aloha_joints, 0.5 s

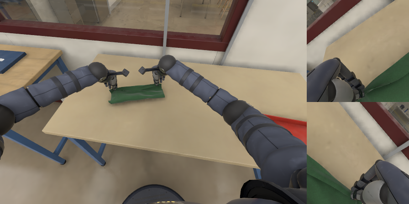R joints 53 22 -52 79 29 -71 38, 671 -116 57, 1 0 -100, 100 9 1, 0, tips 14 39 126, 19 51 126, 4 48 126, -13 47 121, -27 49 109. L joints 73 28 -87 79 44 -59 58, 670 109 57, 2 0 -100, -100 8 -2, 0, tips 13 -40 125, 19 -51 126, 4 -51 126, -13 -47 122, -28 -49 110. Torso joints 683. Base. Camera 125 -12 588, 61 -10 -79, -16 -99 0
[1.275, 0.486, -1.521, 1.381, 0.768, -1.022, 1.017, 0.00, 0.013, -0.040, 0.125, 0.019, -0.051, 0.126, 0.004, -0.051, 0.126, -0.013, -0.047, 0.122, -0.028, -0.049, 0.110, 0.918, 0.378, -0.915, 1.374, 0.502, -1.231, 0.661, 0.00, 0.014, 0.039, 0.126, 0.019, 0.051, 0.126, 0.004, 0.048, 0.126, -0.013, 0.047, 0.121, -0.027, 0.049, 0.109, 0.683, 0.000, 0.000, 0.000]

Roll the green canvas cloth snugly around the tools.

[1.265, 0.466, -1.520, 1.329, 0.765, -0.994, 0.999, 0.00, 0.016, -0.060, 0.118, 0.019, -0.038, 0.121, 0.005, -0.045, 0.123, -0.013, -0.047, 0.122, -0.028, -0.050, 0.109, 0.921, 0.360, -0.918, 1.321, 0.495, -1.192, 0.646, 0.00, 0.016, 0.064, 0.118, 0.019, 0.037, 0.121, 0.005, 0.042, 0.123, -0.013, 0.048, 0.121, -0.027, 0.049, 0.109, 0.683, 0.000, 0.000, 0.000]
